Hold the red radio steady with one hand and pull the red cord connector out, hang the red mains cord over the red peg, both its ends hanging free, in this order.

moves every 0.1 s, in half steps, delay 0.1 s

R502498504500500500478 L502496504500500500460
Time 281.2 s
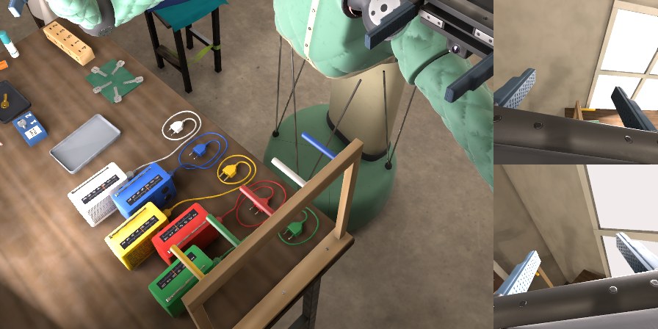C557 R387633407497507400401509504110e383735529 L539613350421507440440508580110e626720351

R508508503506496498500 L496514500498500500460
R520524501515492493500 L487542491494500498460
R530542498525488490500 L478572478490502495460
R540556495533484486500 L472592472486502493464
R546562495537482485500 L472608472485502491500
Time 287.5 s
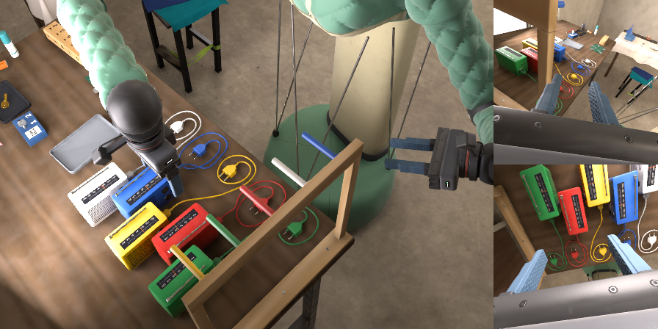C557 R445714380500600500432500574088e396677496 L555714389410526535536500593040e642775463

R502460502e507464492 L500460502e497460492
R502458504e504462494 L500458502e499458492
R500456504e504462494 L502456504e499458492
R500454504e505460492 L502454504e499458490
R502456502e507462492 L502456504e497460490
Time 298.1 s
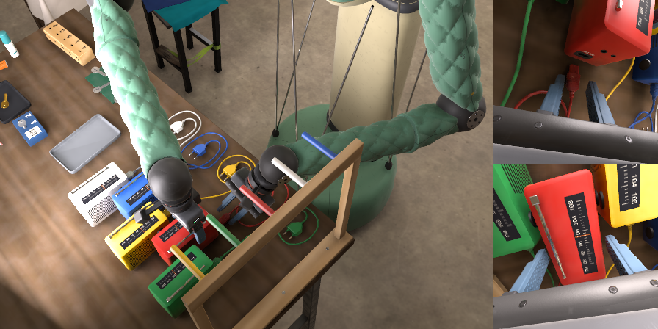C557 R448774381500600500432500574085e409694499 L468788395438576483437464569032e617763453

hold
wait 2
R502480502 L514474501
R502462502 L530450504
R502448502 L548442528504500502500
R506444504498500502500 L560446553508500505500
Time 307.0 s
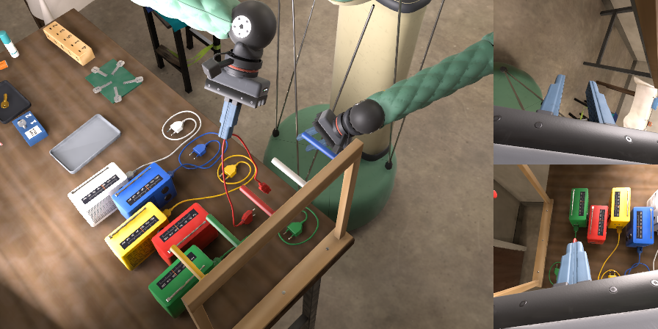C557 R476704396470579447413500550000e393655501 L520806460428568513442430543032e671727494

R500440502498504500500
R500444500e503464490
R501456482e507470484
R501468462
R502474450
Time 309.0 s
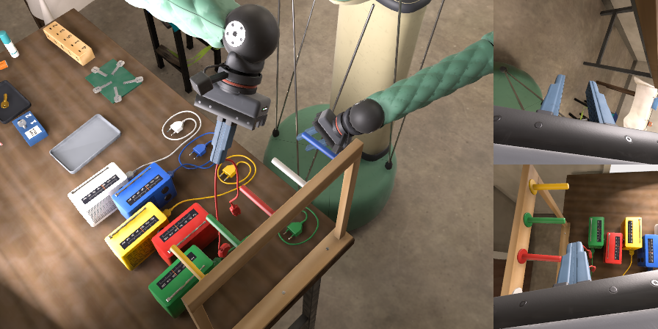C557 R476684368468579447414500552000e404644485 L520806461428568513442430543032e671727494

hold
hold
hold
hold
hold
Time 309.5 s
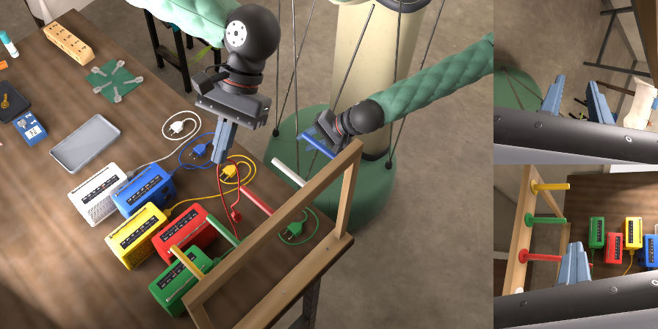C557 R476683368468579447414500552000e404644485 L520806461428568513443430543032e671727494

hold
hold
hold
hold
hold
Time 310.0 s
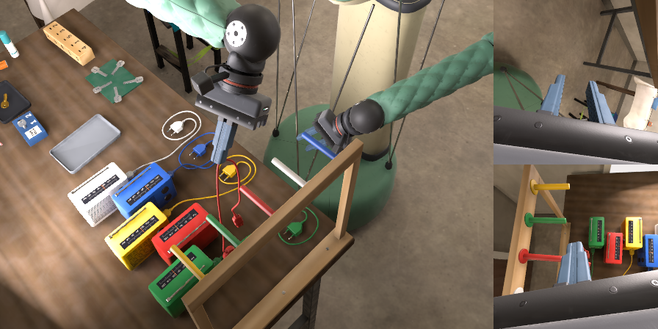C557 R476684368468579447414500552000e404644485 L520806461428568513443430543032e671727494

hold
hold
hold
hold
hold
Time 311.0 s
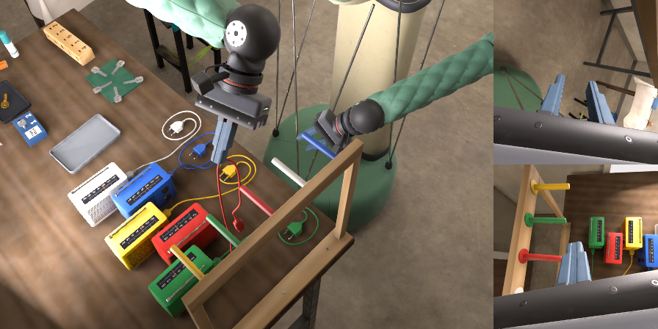C557 R476684368468579447414500552000e404644485 L520806461428568513442430543032e671727494

hold
hold
hold
hold
hold
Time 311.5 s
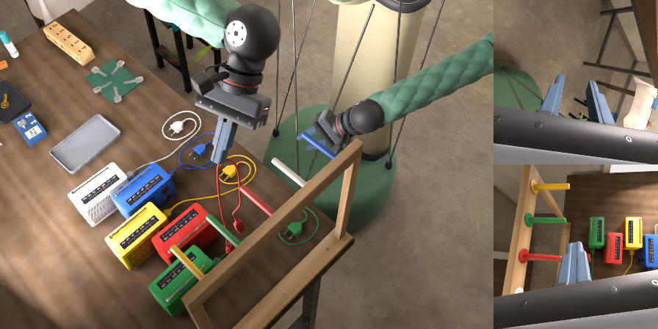C557 R476684368468579447414500552000e404644485 L520806461428568513442430543032e671727494

hold
hold
hold
hold
hold
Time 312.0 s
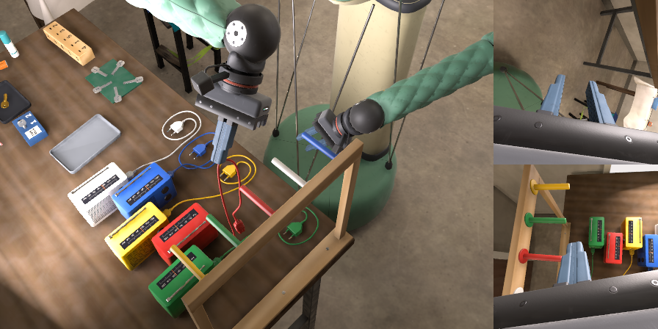C557 R476684368468579447414500552000e404644485 L520806461428568513442430543032e671727494

R510496505
R522498504
R530498498
R533498492
R533498484
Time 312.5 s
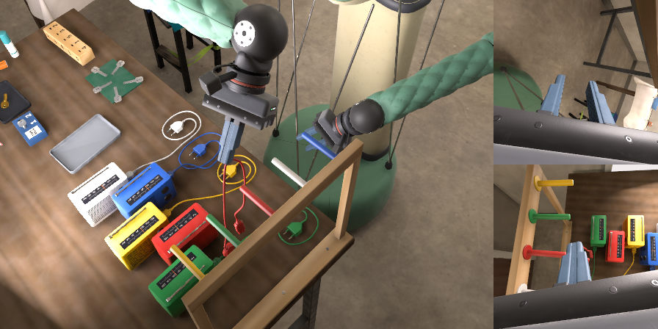C557 R480684367468579447414500552000e406644482 L520806461428568513442430543032e671727494

R534500478
R530500474e532498468
R532498474e535494466
R530498478
R533502484
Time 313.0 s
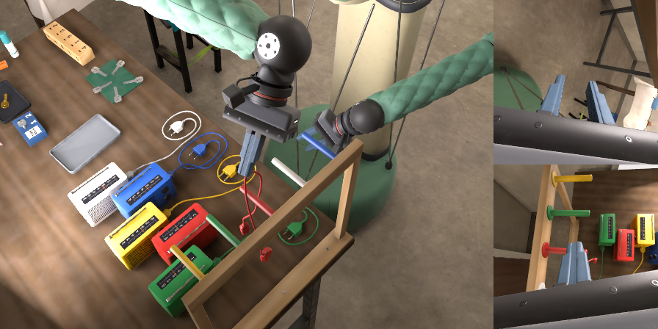C557 R488684361468579448414500552000e413643475 L520806461428568513443430543032e671727494

R531504492
R532510504
R527516512
R523522518
R517528519
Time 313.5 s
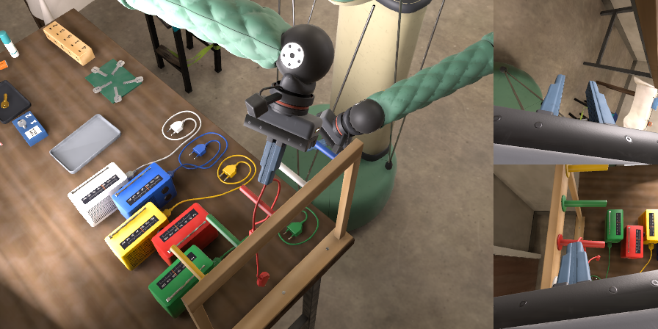C557 R496687359468579447414500552000e419645471 L520806461428568513443430543032e671727495

R515532519
R511530515
R509526511
R505514508
hold
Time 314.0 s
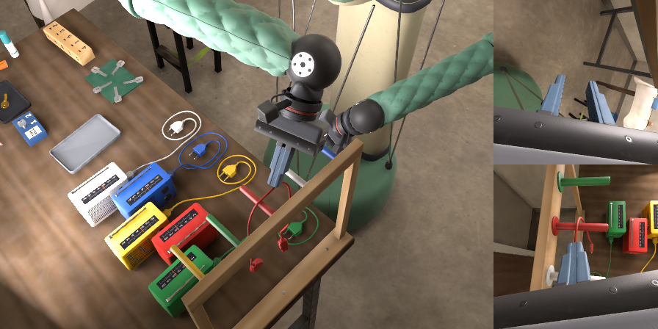C557 R500696362468579447414500552000e419650470 L520806461428568513442430543032e671727494

hold
hold
hold
hold
hold
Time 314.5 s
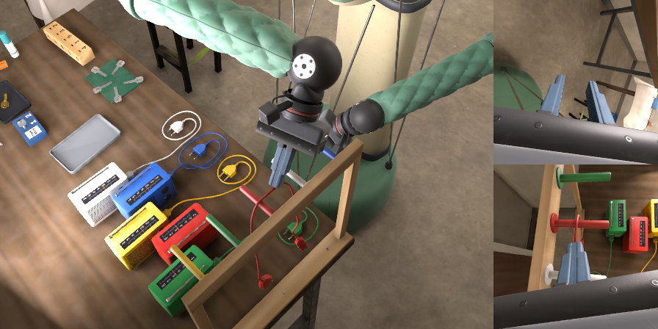C557 R500697363468579447414500552000e419650471 L520806461428568513442430543032e671727494

R500496504
hold
hold
hold
hold
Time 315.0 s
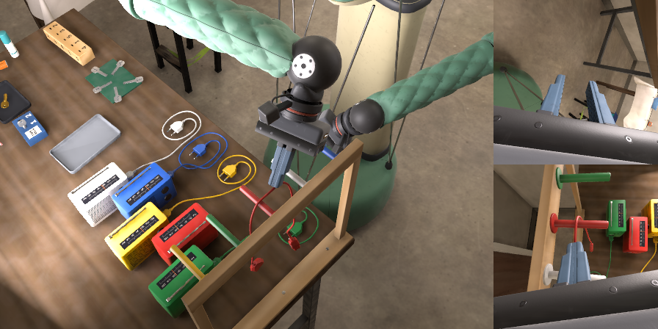C557 R500697363468579447414500552000e419650471 L520806461428568513442430543032e671727494

R500498502500500500518
hold
hold
R502496504
hold
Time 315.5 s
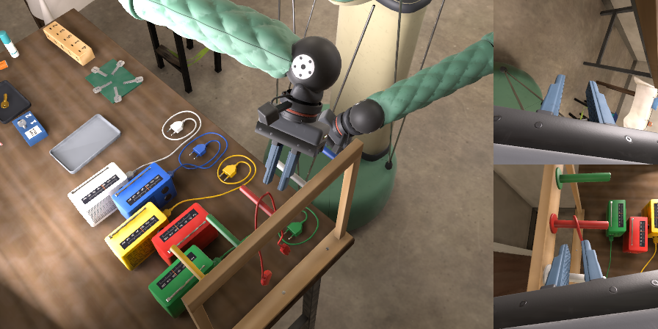C557 R500697362468579447414500552018e419650471 L520806461428568513442430543032e671727494

hold
R500492504
R498474506
R495454510
R485438519
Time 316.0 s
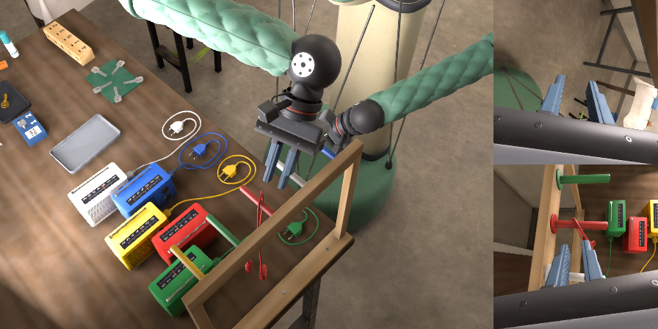C557 R500695363468579447414500552018e419649471 L520806461428568513442430543032e671727494

R474432530498500502500
R457442543
R446460554496500504500
R437470560496500504500
R439474562496500504500
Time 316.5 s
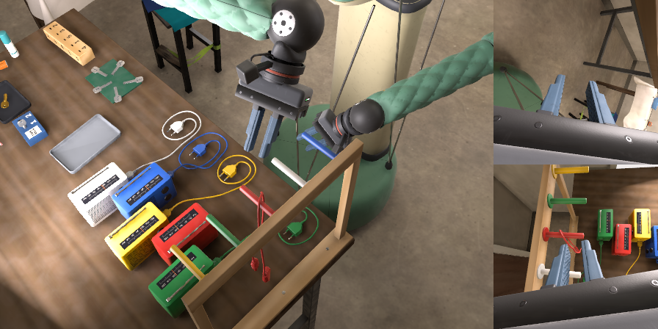C557 R491681371467577446414500552018e410642478 L520806461427568513443430543032e671727494

R448476552496500502500
R457480545496500502500e460488547
R467484534
R478488524
R489492515
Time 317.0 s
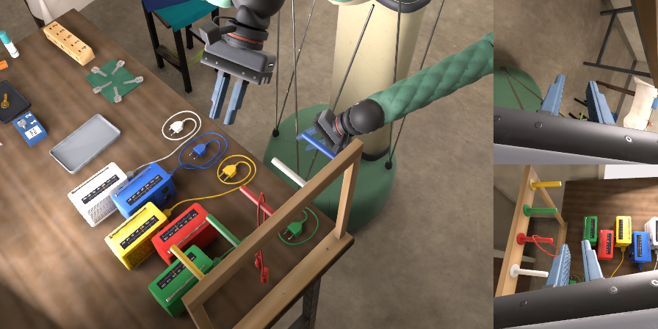C557 R478675384466575443414500551018e397639492 L520806461428568513442430543032e671727494

hold
hold
hold
hold
hold
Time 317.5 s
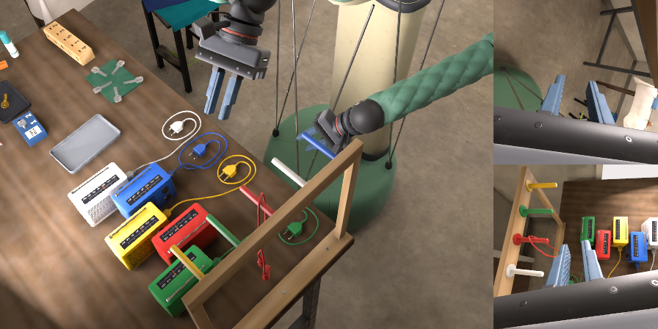C557 R476675385466575443414500551018e396638494 L520806461428568513443430543032e671727494

hold
hold
hold
hold
hold
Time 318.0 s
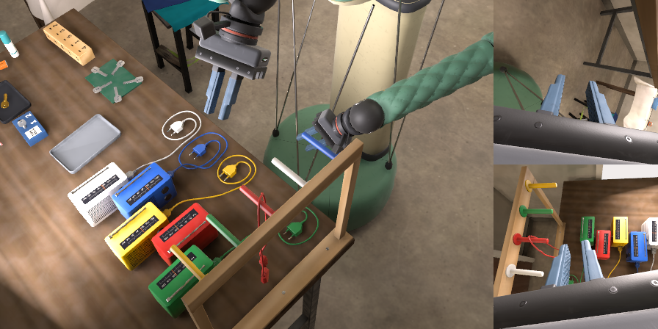C557 R476675385466575443414500551018e396638494 L520806461428568513443430543032e671727494

hold
hold
hold
hold
hold
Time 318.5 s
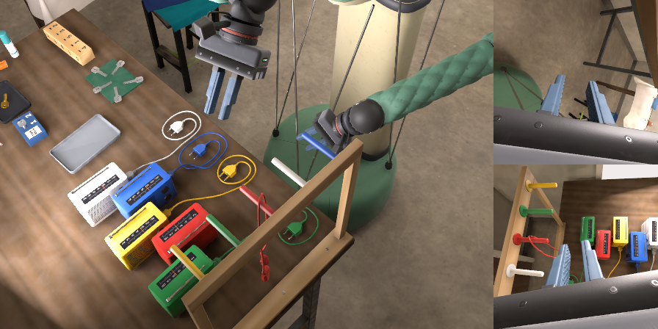C557 R476675385466575443414500551018e396638494 L520806461428568513443430543032e671727494

hold
hold
hold
hold
hold
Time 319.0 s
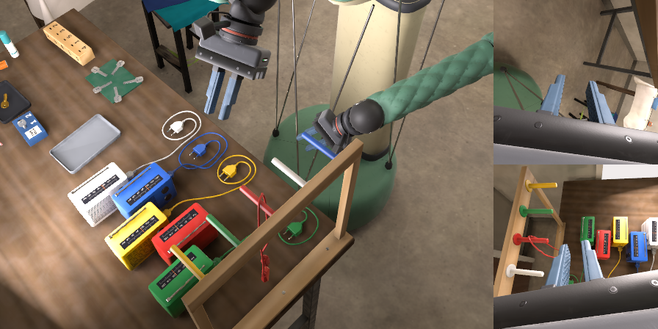C557 R476675385466575443414500551018e396638494 L520806461428568513443430543032e671727494

hold
hold
hold
hold
hold
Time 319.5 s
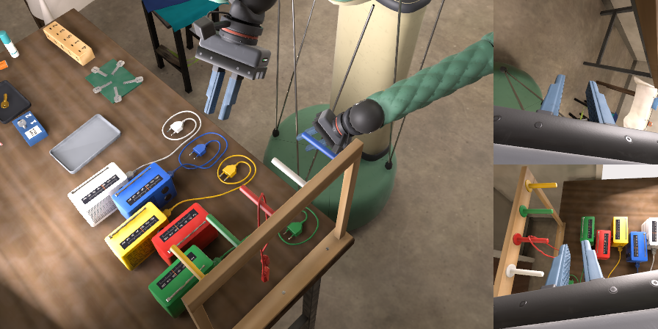C557 R476675385466575443414500551018e396638494 L520806461428568513443430543032e671727494

done
